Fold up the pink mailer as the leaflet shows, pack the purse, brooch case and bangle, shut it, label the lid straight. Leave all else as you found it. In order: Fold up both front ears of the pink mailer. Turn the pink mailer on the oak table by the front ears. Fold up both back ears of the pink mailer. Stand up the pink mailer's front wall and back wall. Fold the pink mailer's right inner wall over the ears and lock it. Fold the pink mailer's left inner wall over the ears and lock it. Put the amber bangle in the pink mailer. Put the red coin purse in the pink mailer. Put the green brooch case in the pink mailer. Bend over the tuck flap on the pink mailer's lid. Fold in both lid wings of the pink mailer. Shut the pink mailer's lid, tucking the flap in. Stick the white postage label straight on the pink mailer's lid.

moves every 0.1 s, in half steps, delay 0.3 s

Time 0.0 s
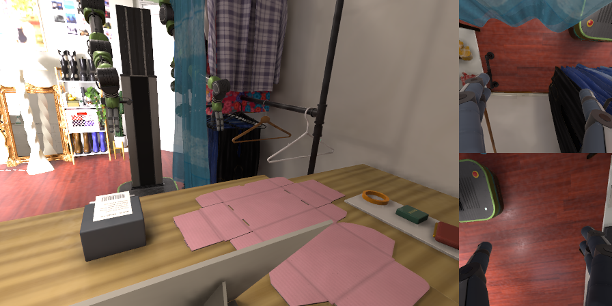C519 R365565511500600500540500408126t500425646i512574647m488574647e330479565 L480572576500600500460500592126t500575645i512426647m488426647e434487622

R496498502 L498498502
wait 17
R500498504498498498500t500501500i500499500m500499500 L496498502498504498500t500499500i500501500m500501500
R510504508492482494500t500509500i500491500m500491500 L494500506490518492500t500491500i500509500m500509500
R521510511484464491500t500512500i500488500m500488500 L491500512479538485500t500488500i500512500m500512500
R527510517475450489500t500511500i500489500m500489500 L481490529473554479500t500489500i500511500m500511500
R529508523471444487500t500510499i500490499m500490499 L474474547471562477500t500489500i500511500m500511500
R529502527471442485500t500511500i500489500m500489500 L465454570471564477500t500489500i500511500m500511500
R529498529471440485500t500511500i500489500m500489500 L458438586475564479500t500489500i500511500m500511500
R529494531471440485500t500512500i500488500m500488500 L452426594479562481500t500489500i500511500m500511500
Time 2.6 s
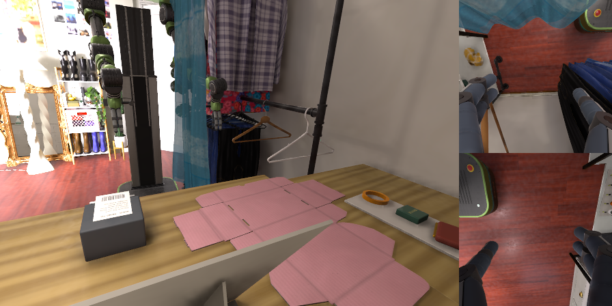C519 R368566512504600494552493415109t500436646i512562647m488562647e329483570 L479573577505600492475509596109t500564646i512437647m488437647e427494630

R530492533471440487500t500503500i500500499m500500499 L450418596481560483500t500497500i500502500m500502500
R531490533471440485500t500507500i500495500m500495500 L448414594485556487500t500488500i500509500m500509500
R532490535471440485500t500503500 L446412593487554489500t500499500i500501500m500501500
R532490537471440485500t500504499i500495500m500495500 L444410589490552490500t500490499i500509499m500509499
R532490537469440485500t500505500i500495500m500495500 L444410585492552492500t500502500i500499500m500499500
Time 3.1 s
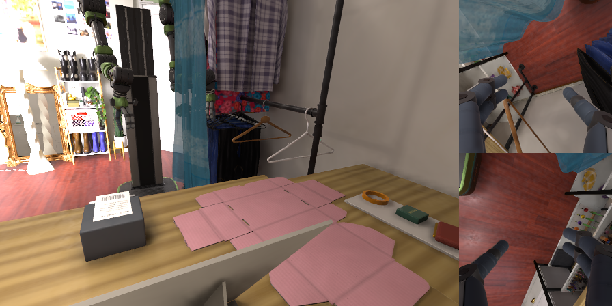C519 R374566517519596480579472445079t500451646i512548647m488548647e324495586 L472561591510595471519527595080t500549646i512452647m488452647e405507656

R534490535469440485500t500515498i500489499m500489499 L439408579494554496500t500502500i500499500m500499500
R533490533469442485500t500503499i500497500m500497500 L435408573496556498500
R535492530471442485500t500496499i500502499m500502499 L427410563500560504500
R535494528471442485500 L418418550502564508500
R537494524471440485500i500503499m500503499 L411438532503566518500
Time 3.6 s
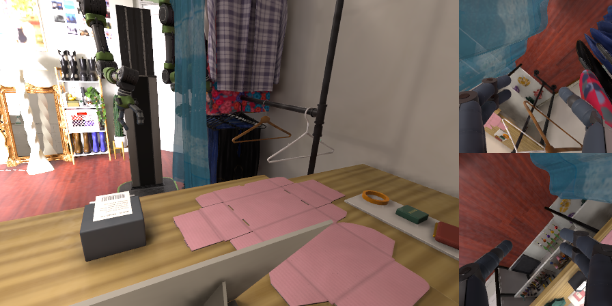C519 R381564523539588473589457488065t500459645i512541646m488541646e317502599 L461544608503592462553531579072t500545646i512456647m488456647e389507673

R537492520471440485500 L407464514505566526500
R535490514469440485500 L404502500506562536500
R532488509471444485500 L408532492506556542500
R520490505479460489500 L432536493506538534500
hold
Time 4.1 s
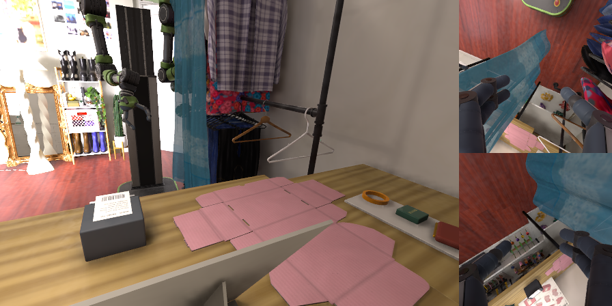C519 R389563528557579477581450532070t500456644i512543645m488543645e310505607 L445530617481592465578536551074t500546646i512455647m488455647e381506679

R504494502494490496500
R500498502
hold
hold
hold
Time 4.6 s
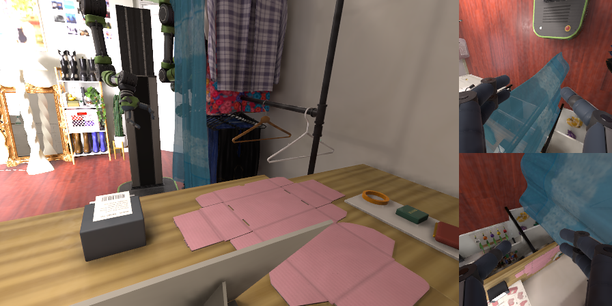C519 R394561529568572483566451557070t500456644i512543645m488543645e307506610 L432534616456587476580550533074t500546646i512455647m488455647e383506679

hold
R498498502
hold
L496498502
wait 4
B499495503
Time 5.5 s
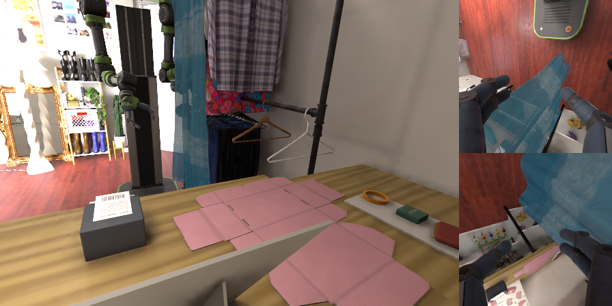C519 R394561530568571483566451558070t500456644i512543645m488543645e307506610 L432534616456586476580550532074t500546646i512455647m488455647e383506679

B499486507
L496498502 B498474513
B497464518
B496456522
B496448526
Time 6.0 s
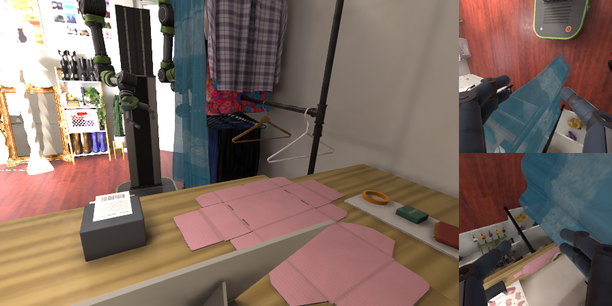C519 R393561530568572484565452559070t500456644i512543645m488543645e305506609 L430535616456586475580551533074t500546646i512455647m488455647e380506679

B496442529
B496438532
B496435534
B496433535
B496433534
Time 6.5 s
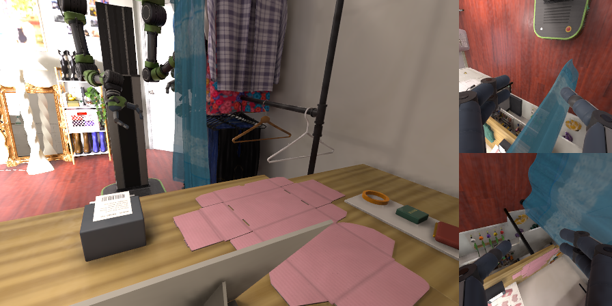C519 R379561526569571491559451564070t500456644i512543645m488543645e286506598 L407534616459586471576550541074t500546646i512455647m488455647e355506674

B495435532
B495439531
B496445529
B497451525
B497459521
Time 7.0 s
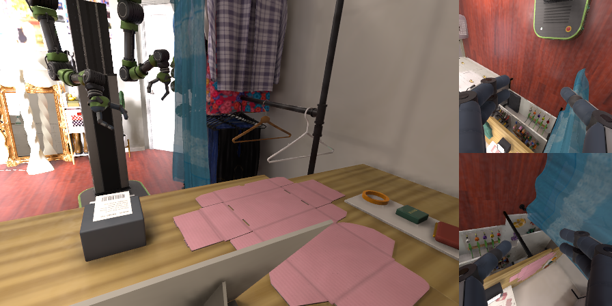C519 R363561519570571500550451571070t500456644i512543645m488543645e262506579 L380534611463586466571550550074t500546646i512455647m488455647e321506663

B497468517
B498478512
B499488506
B501497501
B504500500
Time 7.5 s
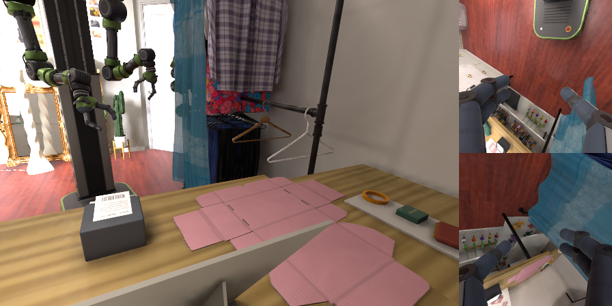C519 R353561513570571505544451575070t500456644i512543645m488543645e246506564 L362534607466587464566550556074t500546646i512455647m488455647e297506653

B508499500
B513496500
B518495500
B523494500
B527493500
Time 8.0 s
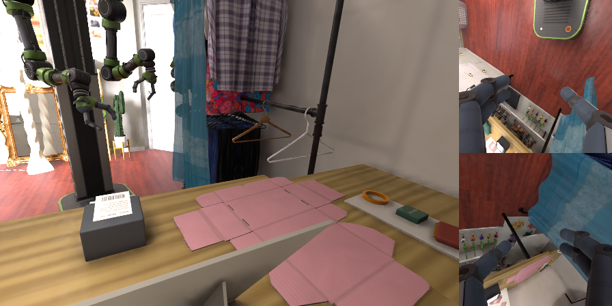C519 R354561512570572505544452576070t500456644i512543645m488543645e246506561 L363535606466586463566550556074t500546646i512455647m488455647e296506650

B531492500
B535492500
B538491500
B542490500
B545489500
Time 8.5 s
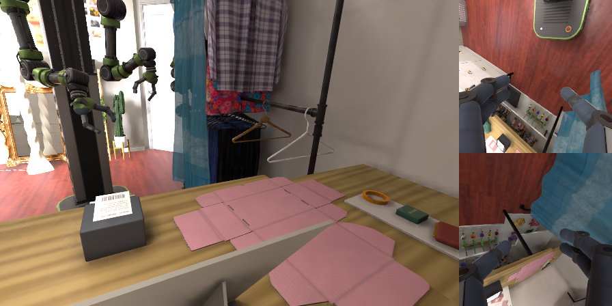C519 R361561499570571506544451576070t500456644i512543645m488543645e252506549 L369534592466586463566550556074t500546646i512455647m488455647e302506638

B549489500
B552488500
B554487500
B556486500
B559486500
